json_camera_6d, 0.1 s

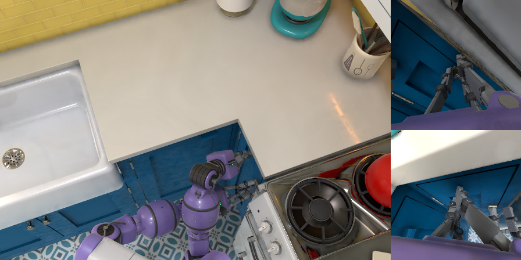R 171 86 1489, 60 -24 77, 25 96 11, 0. L 208 216 1559, 94 -31 14, 27 93 25, 17. Camera 2206, 0 -42 -91
{"right": {"position": [0.171, 0.086, 1.489], "rotation": [0.762, -0.132, -0.634, 0.255, 0.961, 0.106], "gripper": 0.000}, "left": {"position": [0.208, 0.216, 1.559], "rotation": [0.209, 0.194, -0.959, 0.275, 0.929, 0.248], "gripper": 0.017}}

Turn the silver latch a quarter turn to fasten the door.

{"right": {"position": [0.176, 0.084, 1.490], "rotation": [0.760, -0.133, -0.636, 0.257, 0.961, 0.107], "gripper": 0.000}, "left": {"position": [0.209, 0.218, 1.560], "rotation": [0.254, 0.346, -0.903, 0.233, 0.884, 0.405], "gripper": 0.009}}
